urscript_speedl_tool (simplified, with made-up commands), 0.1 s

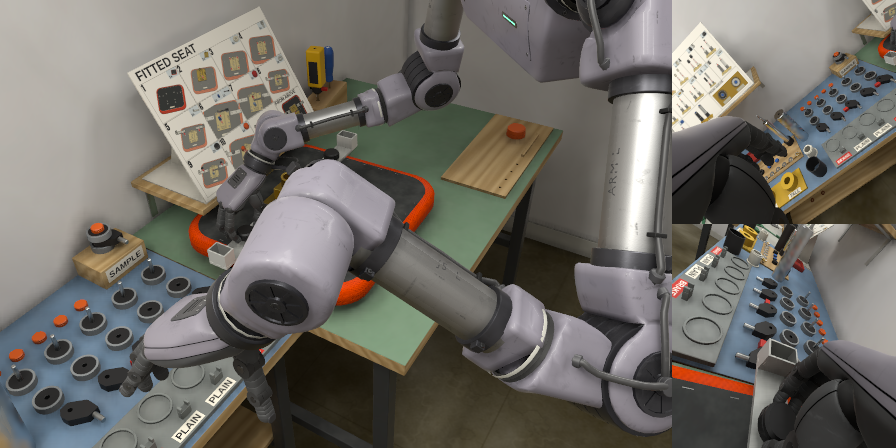R -215 815 1018, 1 100 0, -81 1 -59, 31, tips 15 23 124, 22 70 125, 5 68 125, -12 42 56, -28 39 52. L -131 488 375, -4 100 -7, 87 0 -49, 96, tips 15 12 123, 26 -105 124, 5 -106 125, -16 -106 122, -40 -102 103. Base. Camera 893, -2 62 79, 100 3 0

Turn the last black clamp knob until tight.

right: speedl(in_tool([0.003, 0.003, 0.000, 0.07, 0.00, 1.80]), a=5)
right: rq_move(211)
right: set_thumb([0.000, 0.000, 0.000])
right: set_index([0.000, 0.000, 0.000])
right: set_middle([0.000, 0.000, 0.000])
right: set_ring([0.000, 0.000, 0.000])
right: set_little([0.000, 0.000, 0.000])
left: speedl(in_tool([0.000, 0.000, 0.000, 0.00, 0.00, 0.00]), a=5)
left: rq_move(0)
left: set_thumb([0.000, 0.000, 0.000])
left: set_index([0.000, 0.000, 0.000])
left: set_middle([0.000, 0.000, 0.000])
left: set_ring([0.000, 0.000, 0.000])
left: set_little([0.000, 0.000, 0.000])
set_base([0.000, 0.000, 0.00])
